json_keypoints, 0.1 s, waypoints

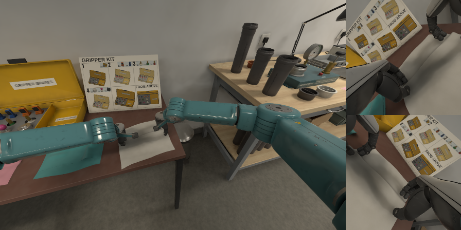R 609 -82 15, 0 0 -100, 97 25 0, 38, tips 15 20 124, 21 73 125, 4 73 125. L 581 103 13, 0 0 -100, -100 -4 0, 11, tips 16 -39 120, 20 -63 123, 5 -67 123. Base. Head -14 41. Camera 170 -21 498, 73 -19 -66, -25 -97 0
{"right": {"points": [609.3, -82.0, 134.9, 581.1, -89.5, 15.0, 637.2, -74.7, 14.9], "thumb": [15.0, 20.1, 124.3], "index": [21.4, 72.9, 125.5], "middle": [4.2, 73.4, 125.3]}, "left": {"points": [580.2, 103.2, 132.8, 564.9, 102.2, 12.7, 596.1, 103.6, 12.8], "thumb": [16.4, -38.7, 120.0], "index": [20.4, -62.6, 122.9], "middle": [4.5, -67.2, 123.3]}, "base": [0.0, 0.0, 0.000], "head": [-0.250, 0.720]}

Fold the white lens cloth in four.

{"right": {"points": [611.1, -82.4, 131.1, 580.4, -89.9, 11.6, 637.9, -75.4, 10.6], "thumb": [14.9, 20.3, 124.3], "index": [21.4, 72.6, 125.5], "middle": [4.1, 76.2, 126.3]}, "left": {"points": [580.6, 103.0, 129.4, 555.5, 101.8, 9.4, 605.4, 103.8, 9.4], "thumb": [14.9, -22.0, 124.9], "index": [21.0, -71.3, 125.9], "middle": [4.0, -70.8, 125.8]}, "base": [-0.3, -0.2, 0.000], "head": [-0.252, 0.720]}
